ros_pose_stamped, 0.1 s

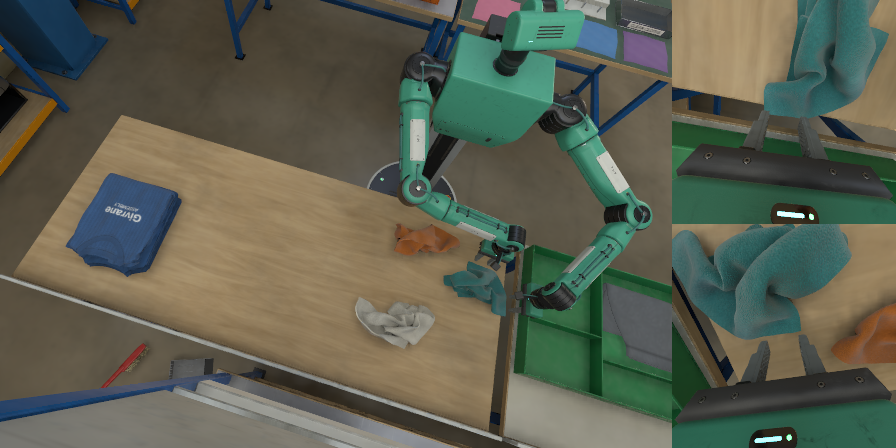R 504 217 877, 9 -1 -100, -8 -100 0, 40. L 642 344 883, 0 -15 -99, -100 -3 0, 40. Base. Camera 1046 -322 2123, -38 -4 -93, -28 96 8
right_pose: {position: {x: 0.5043, y: 0.2175, z: 0.8765}, orientation: {x: 0.998, y: -0.038, z: 0.043, w: 0.001}}
right_gripper: {position: 0.0402}
left_pose: {position: {x: 0.6416, y: 0.3442, z: 0.8833}, orientation: {x: 0.715, y: -0.696, z: 0.052, w: 0.052}}
left_gripper: {position: 0.0403}
base: {forward: 0.0000, left: 0.0000, turn_left: 0.000}

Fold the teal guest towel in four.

right_pose: {position: {x: 0.5040, y: 0.2213, z: 0.8654}, orientation: {x: 0.998, y: -0.043, z: 0.046, w: -0.001}}
left_pose: {position: {x: 0.6419, y: 0.3458, z: 0.8729}, orientation: {x: 0.708, y: -0.702, z: 0.051, w: 0.049}}
